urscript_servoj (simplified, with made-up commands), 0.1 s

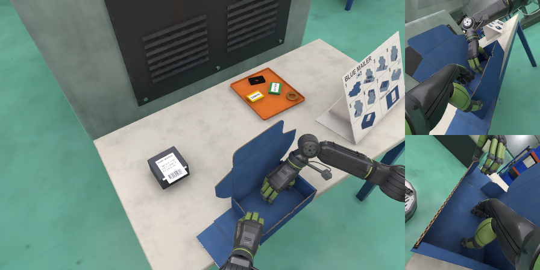R joints 65 19 -55 68 87 -80 -54, 542 -37 17, 2 1 -100, -4 100 1, 71, tips 16 2 124, 21 88 125, 4 88 125, -12 90 122, -27 89 109. L joints 42 62 -46 120 76 -37 -5, 462 138 71, 27 -34 -90, -55 71 -44, 60, tips 16 -9 124, 21 -84 126, 4 -85 125, -12 -85 121, -26 -83 111. Torso joints 313. Base. Camera 223 414 989, 57 -29 -77, -52 -85 -6
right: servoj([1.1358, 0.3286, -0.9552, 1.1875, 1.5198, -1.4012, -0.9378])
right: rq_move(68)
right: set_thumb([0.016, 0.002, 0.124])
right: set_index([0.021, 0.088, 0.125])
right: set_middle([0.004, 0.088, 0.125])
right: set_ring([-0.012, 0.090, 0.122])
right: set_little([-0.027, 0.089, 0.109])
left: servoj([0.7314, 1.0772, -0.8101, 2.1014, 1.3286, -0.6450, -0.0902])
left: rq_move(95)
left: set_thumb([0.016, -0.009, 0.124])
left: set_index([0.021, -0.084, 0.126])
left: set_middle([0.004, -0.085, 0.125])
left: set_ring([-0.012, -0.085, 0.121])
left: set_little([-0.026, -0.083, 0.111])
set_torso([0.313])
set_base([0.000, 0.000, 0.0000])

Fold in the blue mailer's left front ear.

right: servoj([1.1173, 0.3288, -0.9591, 1.1747, 1.5186, -1.3922, -0.9578])
right: rq_move(108)
right: set_thumb([0.015, 0.008, 0.125])
right: set_index([0.021, 0.087, 0.126])
right: set_middle([0.004, 0.088, 0.126])
right: set_ring([-0.012, 0.089, 0.122])
right: set_little([-0.028, 0.092, 0.108])
left: servoj([0.8364, 0.9304, -0.8446, 1.9051, 1.5172, -0.7372, -0.3535])
left: rq_move(96)
left: set_thumb([0.015, -0.009, 0.124])
left: set_ring([-0.012, -0.086, 0.121])
left: set_little([-0.027, -0.087, 0.109])
set_base([0.000, 0.000, 0.0002])
